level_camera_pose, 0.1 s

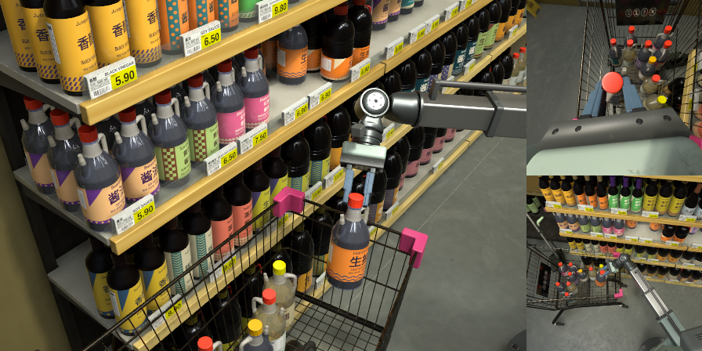R 203 785 953, -19 66 -72, -97 0 26, 32. Camera 1708, 0 60 80, 100 0 0
R551696488481566428403500526032

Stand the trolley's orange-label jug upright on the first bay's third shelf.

R549688491463555425410500544001
